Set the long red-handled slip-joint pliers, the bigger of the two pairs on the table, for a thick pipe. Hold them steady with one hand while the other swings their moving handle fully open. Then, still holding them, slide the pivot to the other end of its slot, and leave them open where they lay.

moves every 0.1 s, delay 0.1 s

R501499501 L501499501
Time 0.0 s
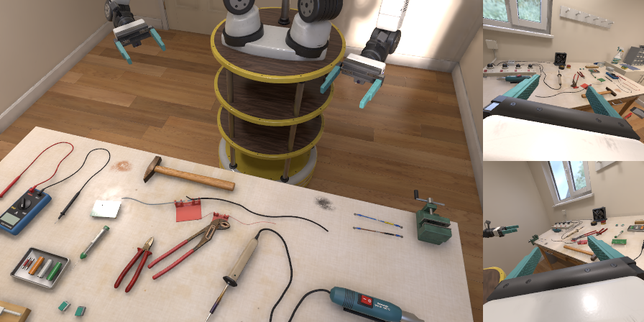C550 R417649483554513417416508447110e421564553 L566648426440520422422507562110e599549500

R501499499 L499500499
R502500495502501499493 L495501497500500500493
R504502488504501497500 L489503493501501499500
R506502481506502496485 L484504488502501498492
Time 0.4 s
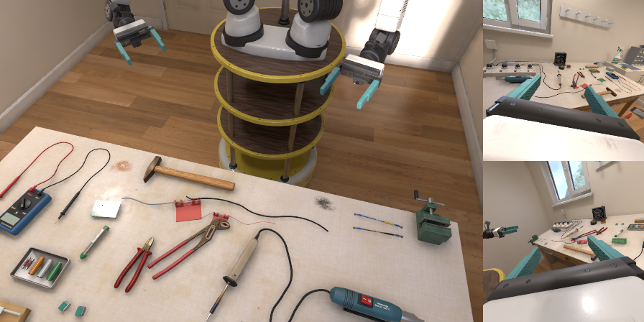C550 R417650481553514416415510448110e421563553 L564648425440521423422507562103e599549499

R508503473508503495500 L477506481503501498500
R510504466511504493490 L470508476504501498490
R512505458513505492500 L463510471504501497500
R513506452513506492489 L458512467504501496489
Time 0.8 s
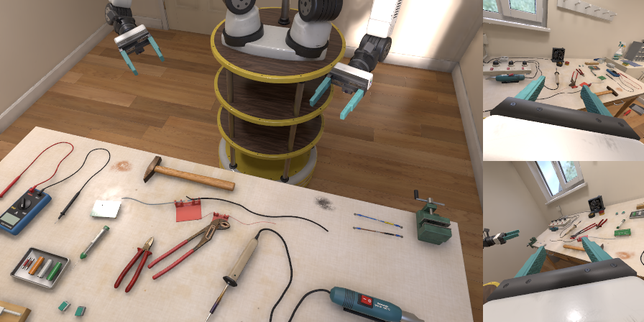C550 R421652467551521417415525454085e424561547 L552652415439527425424506564085e594550495

R514507448513507491500 L455514464505502496500
R514507448513507491489 L454515464505502497489
R514507448512507492500 L455515464504501497500
R514507448512508492489 L455516465504501496489
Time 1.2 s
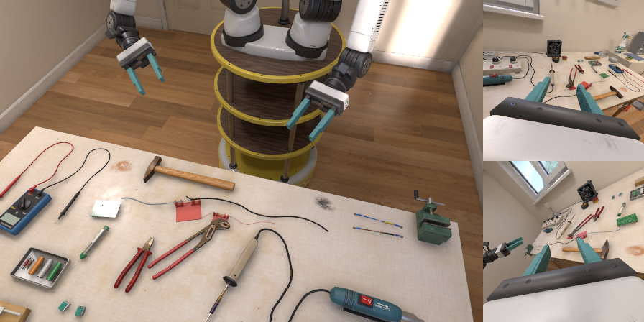C550 R427655444547531417416545470063e429560537 L532658398439535429426505567063e586554484

R514508448513508491500 L455518465505501496500
R514508448512509491489 L455518464505501497489
R514509448512509492500 L456519464504501497500
R514510449512509492492 L457520465504502496492
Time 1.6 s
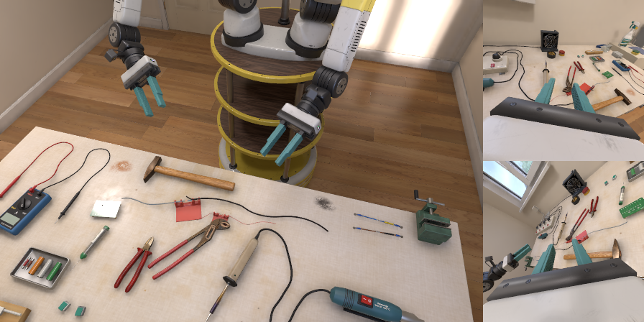C550 R434659421542541419421560490041e432561525 L512667382439543433428504569041e576562472

R514512449511510492500 L456521465504502496500
R513513449511510493494 L457522465504501496494
R513514449511510493500 L458524466504501497500
R514515450511511492497 L458525466504501497497e485546472
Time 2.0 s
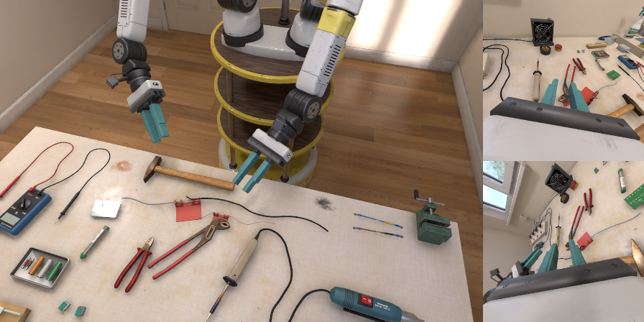C550 R440665397536551422429569512027e437566512 L492677366440551438430503571027e565574460

R513517454510511493500 L461526468504501496500e493552472
R511518459509511493500 L465525472504502496500e502559472
R509519463509511494500 L469524475504502497500
R508520467508510495500 L475523475503500498500
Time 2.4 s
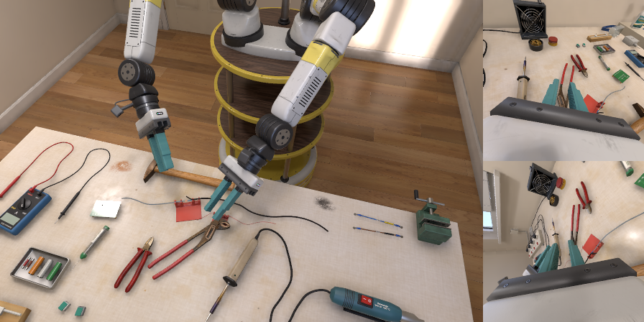C550 R446673377530559425441573534024e444575496 L474688353441558445433502574024e561595449

R508519472507509495500 L482522477502500498500
R505518478506508495500 L483522483502501498500
R505517483505507496500 L487520487502500498500
R503515488504506497500 L490516491501500499500
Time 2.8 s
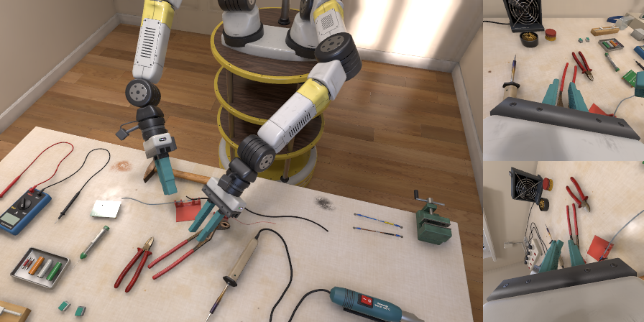C550 R449682365525565428452573549024e452584484 L465699343442563448433500575024e562625441

R502511493502504498500 L493512495
R502506496501503499500 L497508497500500500500
R501504499 L498503500
L500501501500500499500
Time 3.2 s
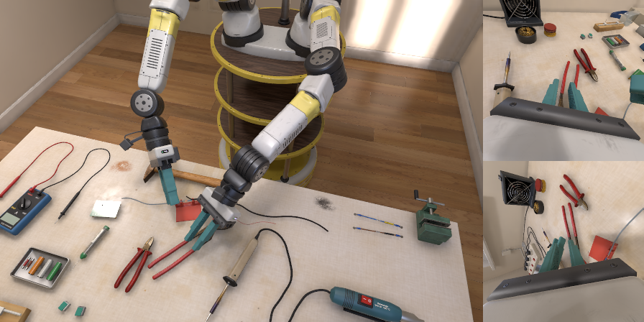C550 R450686362523567429457572554024e456589479 L462704341442564449434500575024e555635442

R500499501500500500500
L500498502500500500500
hold
L501501502
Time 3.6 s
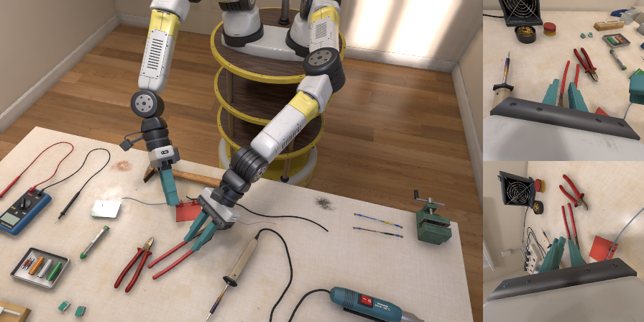C550 R450686361523567430457572554024e456590479 L462704341443564449434500575024e554636442

L501505502
L500509502
L500514503
L500516503
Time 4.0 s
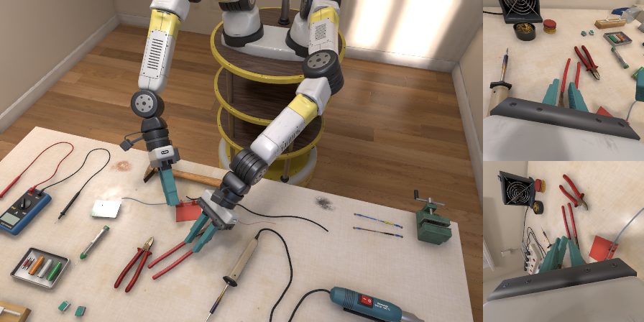C550 R450686361523567430457572554024e456590479 L462708341443564449434500575024e554638442

L500514503
L500510503
R500499502 L501505501
L501502502
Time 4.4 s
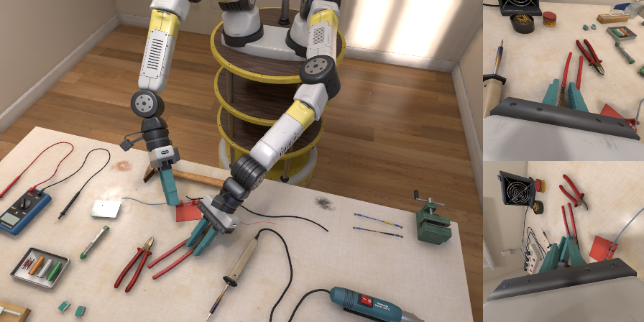C550 R450687361523567430457572554024e456590479 L462714341443564449434500575024e553642442

hold
L501499502
hold
L500499502500500500476
hold
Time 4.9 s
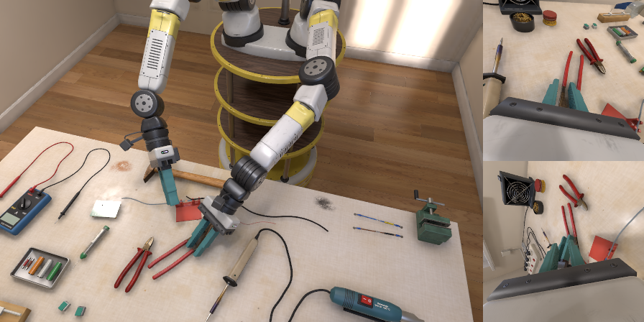C550 R450686362523567430457572554024e456590479 L462714341443564449434500575024e552643443

hold
hold
hold
hold
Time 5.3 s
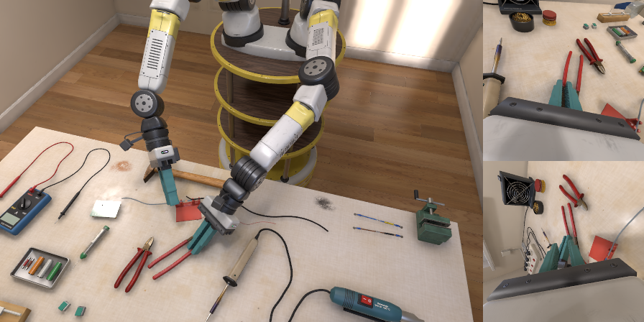C550 R450686362523567430457572554024e456590479 L461714341443564449434500575009e552643443

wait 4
L502498503
L502497503
hold
hold
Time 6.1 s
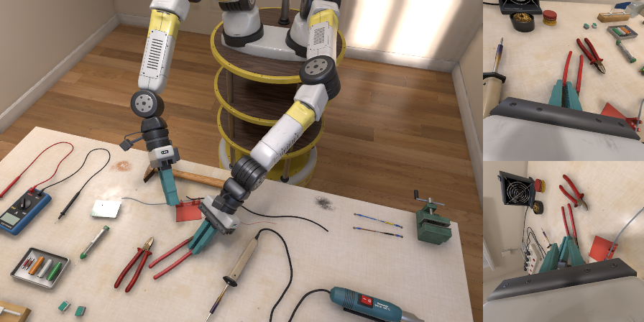C550 R450687362523567430457572554024e456590479 L462714341443564449434500575009e553643442

hold
L501495502
L501492502
L501487503
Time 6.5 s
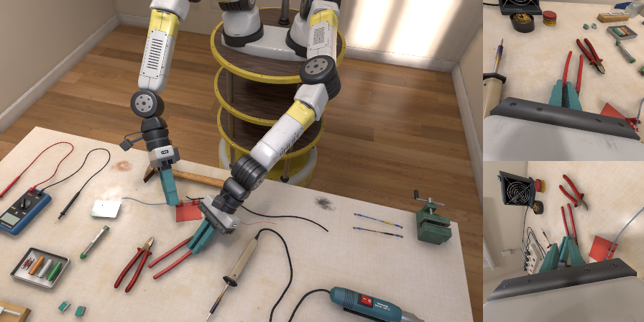C550 R450687362523567430457572554024e456589479 L462713341443564449434500575009e553642442

L501482503
L501475503
L501472504
L502468506
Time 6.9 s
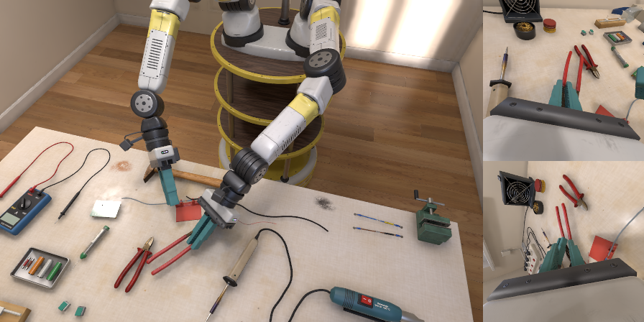C550 R450687362523567430457572554024e456589479 L462705342443564449434500575009e555637442

L503468510
L505471517
L506478523e512465503
L507487524e508467504
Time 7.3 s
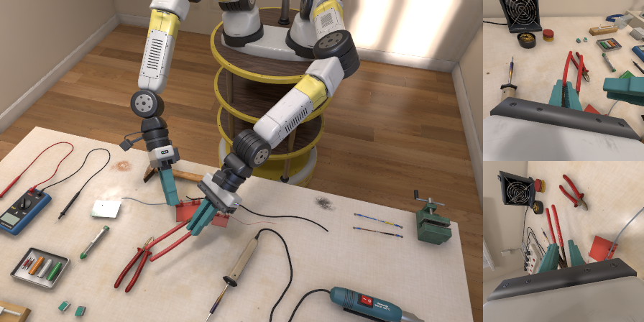C550 R450687362523567430457572554024e456589479 L464693347443564449434500575009e560623442

L507495523e504473505
L506498518
L504498512
L501499507
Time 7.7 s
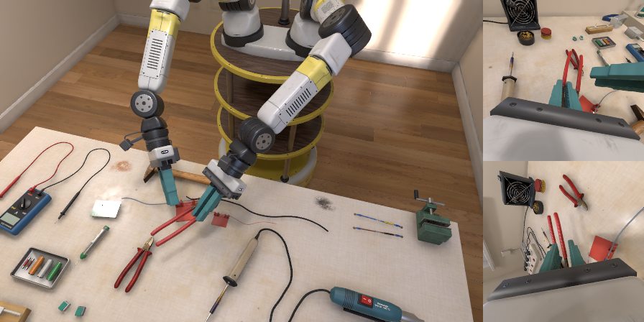C550 R450686362523567430457572554024e456590479 L466691355443564449434500575009e562608444

hold
hold
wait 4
L500499503
hold
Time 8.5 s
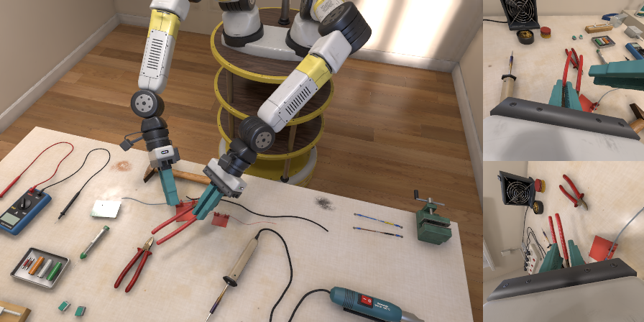C550 R450687362523567430457572554024e456590479 L466691355443564449434500575009e562606445

hold
L500498502
hold
R501501499
R503504496
R504508492501500500500
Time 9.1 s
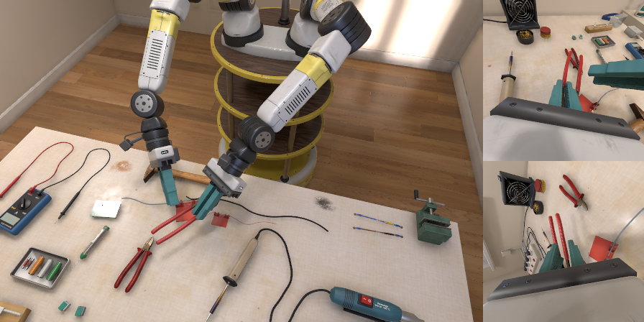C550 R450687361523567430457572554024e456590479 L466691355443564449434500575009e562606445

R505512489
R506513488
R505511490
R504507493
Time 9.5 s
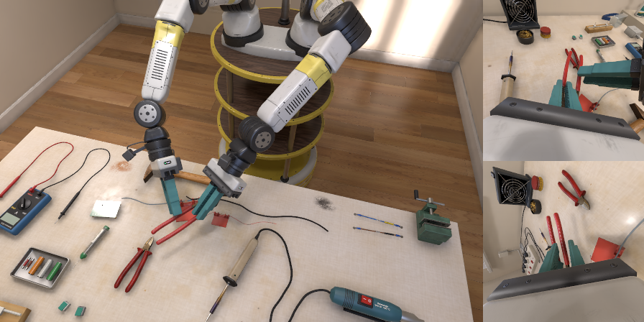C550 R452692356523568430457571555024e459597475 L466692355443564449434500575009e562606445

R502504495
hold
hold
R500499501500500500476
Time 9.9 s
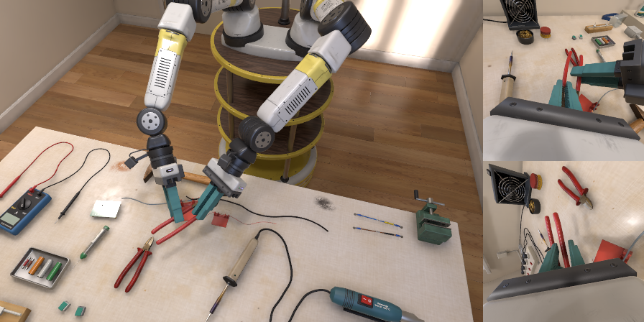C550 R453694353523568430457571555024e460601473 L466691355443564449434500575009e562606445

hold
hold
hold
hold
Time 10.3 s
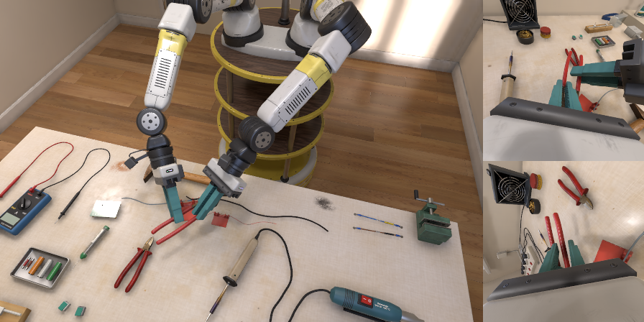C550 R453694353523568430457571555024e460601472 L466691355443564449434500575009e562606445

hold
hold
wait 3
R501498503
hold
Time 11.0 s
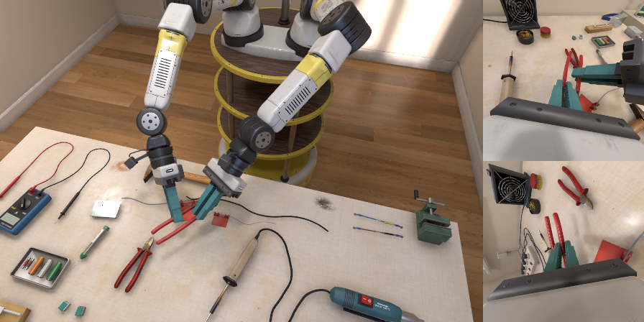C550 R453694353523568430457571555011e460601472 L466691355443564449434500575009e562606445

R501498503
hold
hold
R500498504500501500500
R498498506500504500500
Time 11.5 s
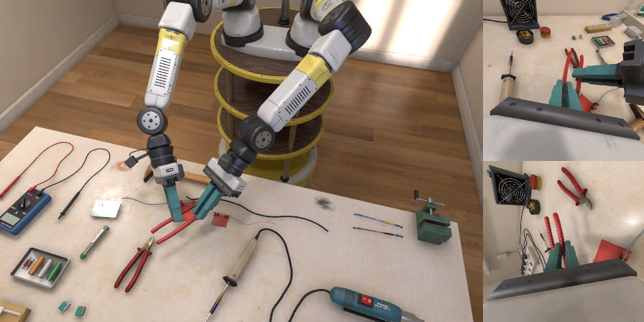C550 R453694354523568430457571555011e460600473 L466691356443564449434500575009e562606445

R496498510500508500500
R493499514499511500500
R492498515499513500500
R492498516500514499500e485490511
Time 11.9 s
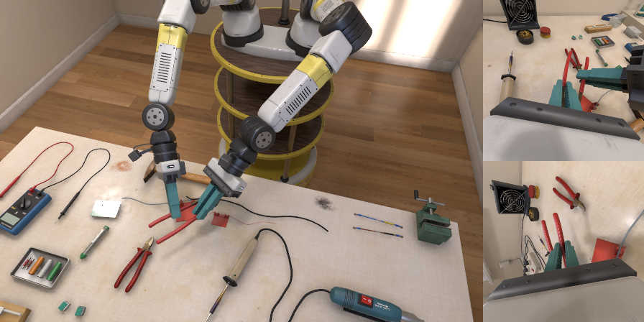C550 R451694357514568428464571560011e458595476 L466691355442564449434500575009e562606445

R497500517501512499500e501490505
R498500516501510499500e524488496
R500500515500509500500e535489492
R500500515500510500500
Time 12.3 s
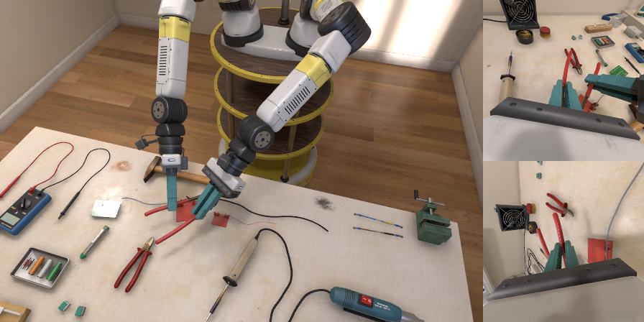C550 R448694363500568427476571566011e461589478 L466691356443565450434500575009e562606445

R498500517500512500500
R498499519500514500500
R499499521501515500500
R500499521501516501500e553503496
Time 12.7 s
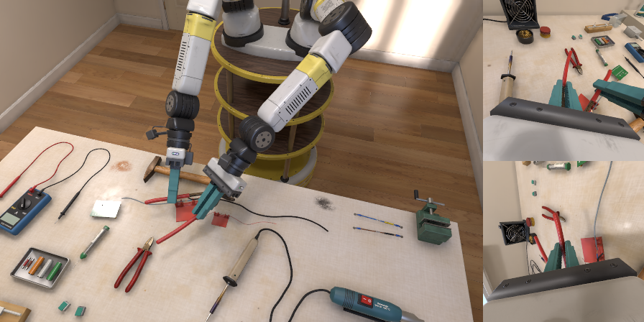C550 R446694369486568428489572569011e481584475 L466691356443564450434500575009e562606445

R501499520500516500500e554508496
R502499519500514500500e547510498
R502499516500512500500e536509500
R502499512500509500500e526508500
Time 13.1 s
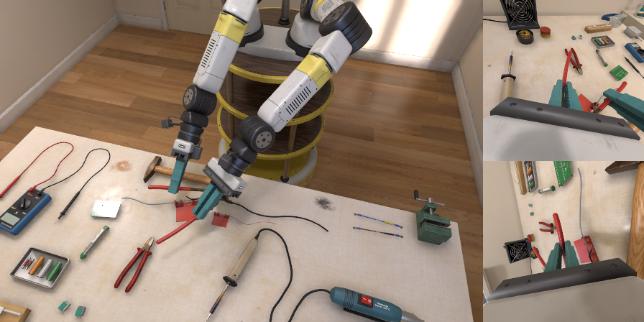C550 R446694377469568434506571570011e504586475 L466691356443564450434500575009e562606445

R502499509500506500500
R501499505500503500500
R499499501500502500500
R497499496
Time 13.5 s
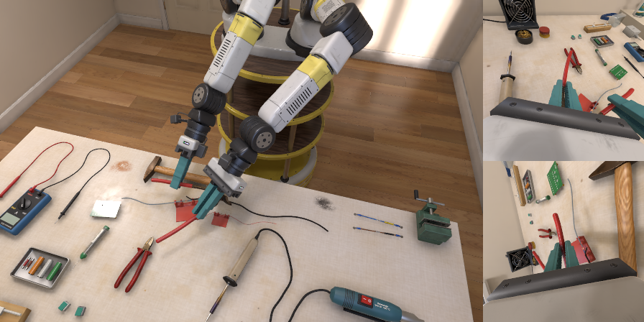C550 R447694381462568437513571569011e513588476 L466691356442564450435500576009e563607444

R495499491500502500500
R494499488500503500500
R494499488
R494499489499501500500
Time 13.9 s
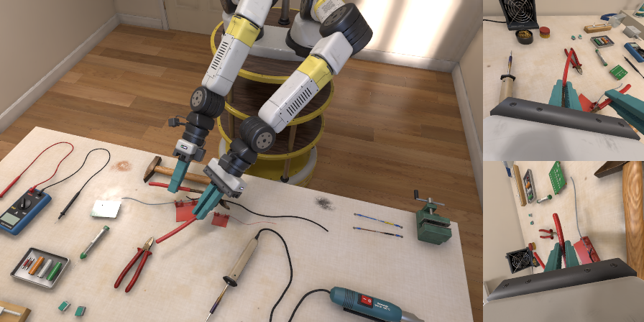C550 R445694377461568438513571570011e510589474 L466691356442564450435500576009e563607444

R496498493
R497498497
R499498499
hold
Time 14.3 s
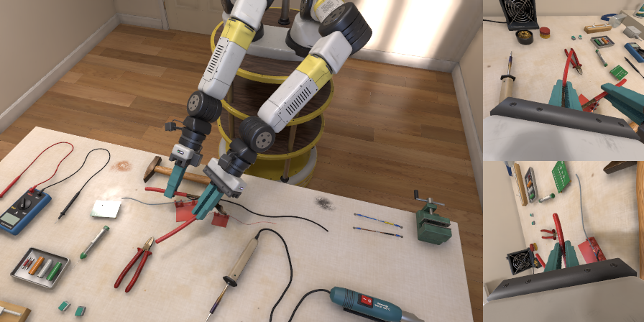C550 R444694373461568438513571569011e506590473 L466691355442564449434500575009e562607445

hold
R500499501499501500513
hold
hold
hold
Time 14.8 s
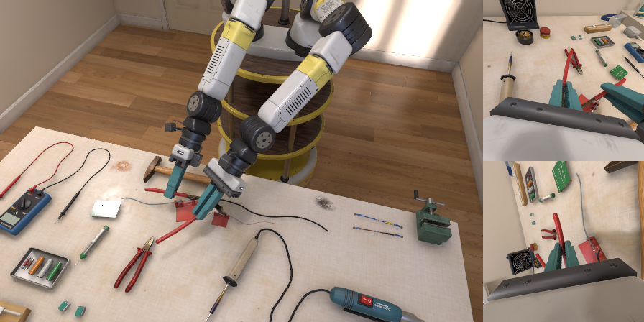C550 R444694373461568438513571569011e507591473 L466691355442564449434500575009e562607445

hold
hold
R500499502
R502495505
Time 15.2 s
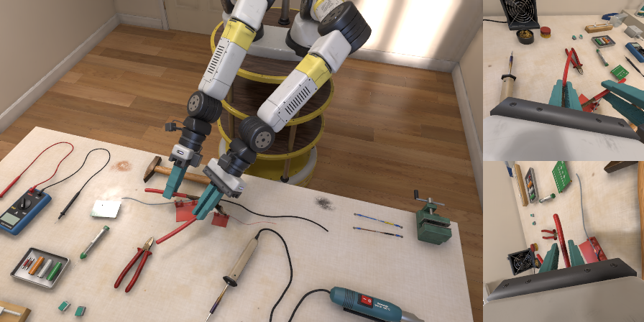C550 R444694373461568438514571569024e507591473 L466692355443564449434500575009e561606445

R505491509
R509484515
R512480521500500500506 L500498502
R513478523 L499498499
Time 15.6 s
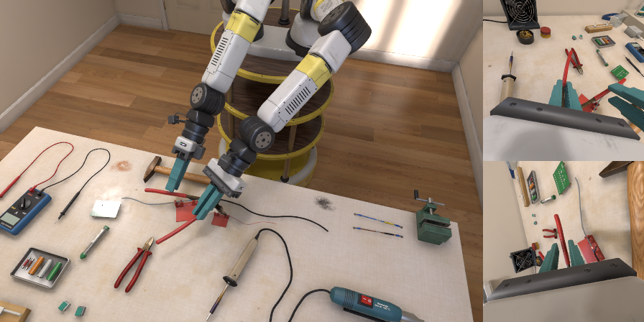C550 R447689377461568437514571569024e510587476 L466691355443564449434500575009e562606445

R512479524500500500518 L497499495499500499500
R512480525e514482517 L495500488498500499500
R512481524501501500513e514483517 L492501483497500499500
R510483522 L494507479498500499500
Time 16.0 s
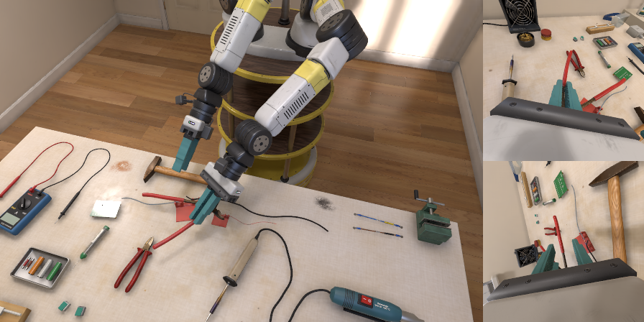C550 R452680388461568437514571569052e517577484 L464692351444564448434503575009e561611444

R507486520500500500505 L493515480498500499500
R505491514 L496524485
R503495508 L497527493
R502497504 L499527497501500501500
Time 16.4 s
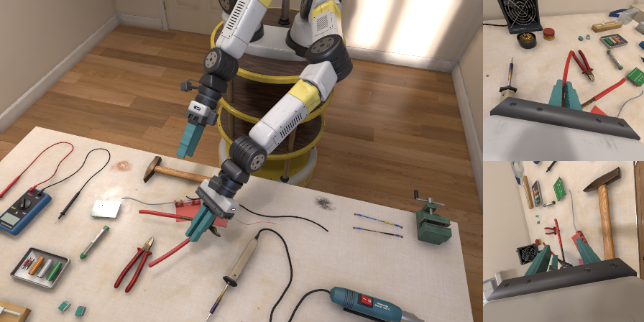C550 R455675395461568438514571569060e522571491 L462701342445564447434506575009e556626442

L499525500502500502500
L500521501502500502500
L500515502502500502500
L501509502502500502500
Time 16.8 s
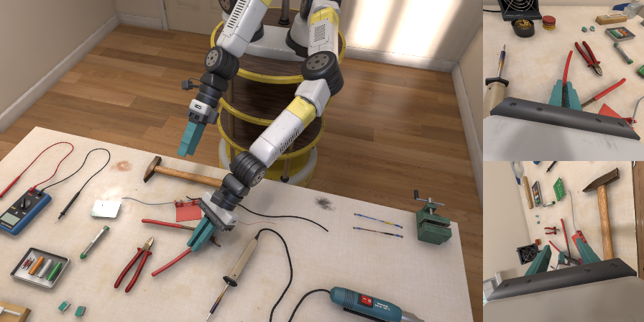C550 R455675395461568438514571569060e523570491 L462712341443564449434502575009e553639442

L501504502
L500501503
L499499503
hold
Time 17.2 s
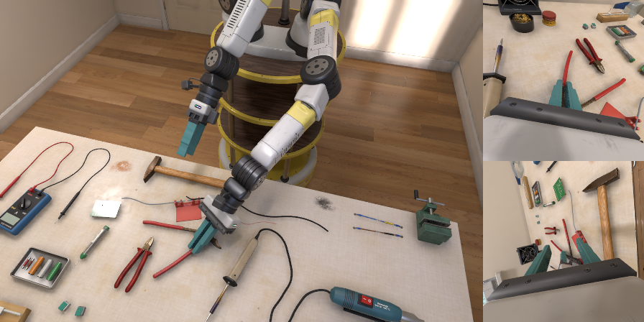C550 R455675395461568438514571569060e523570491 L462714342442564450434500575009e553643442

hold
hold
L500499502500499500516
hold
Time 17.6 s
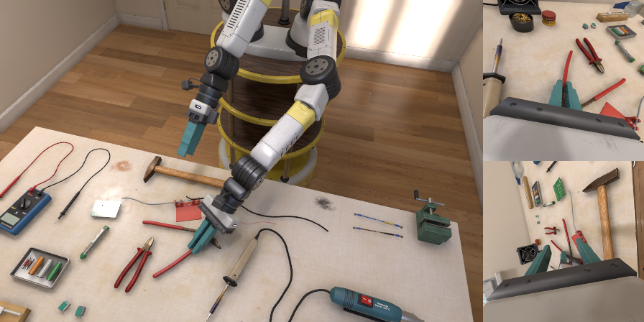C550 R455675395461568438514571569060e523570491 L462714342443565450434500575009e553643442

L500498502500500501500
hold
hold
hold
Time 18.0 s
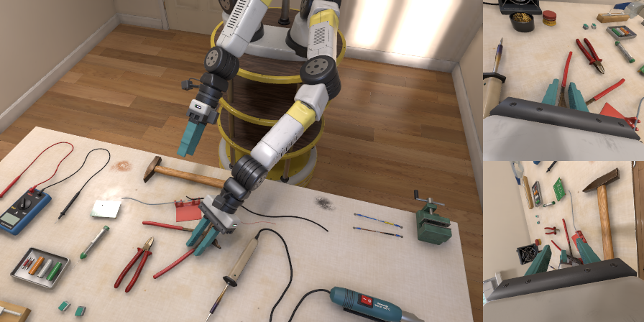C550 R455675395461568438514571569060e523570491 L462714341442564450434500575025e553643442

L500497502
L500492502
L501483503
L502473505
L502467507499500500513
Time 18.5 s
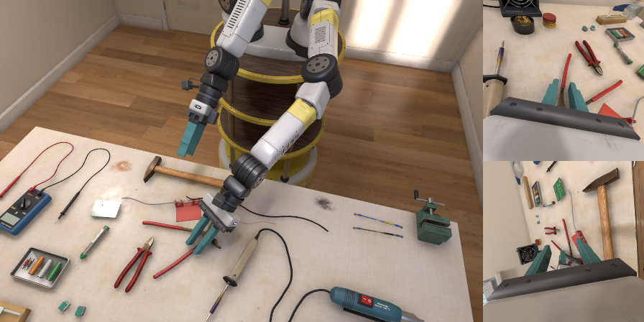C550 R455675395461568438514571569060e523570491 L462711342442564450434500575025e554640442

L503466510
L505467513500500500529
L508469515
L508472516500501500535
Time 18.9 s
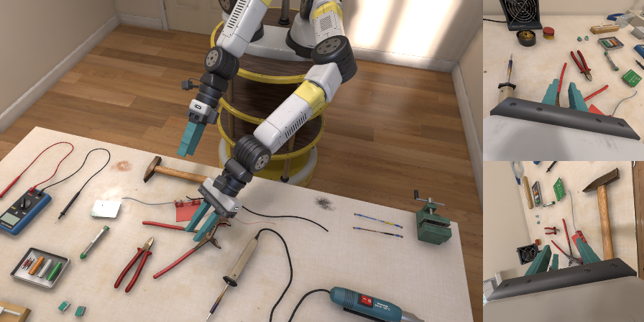C550 R455675395461568438514571569060e523570491 L464696345442564449434500575025e560625442

L506475515
L505480512501500499500
L503487508e501487503
L501492505500500500500
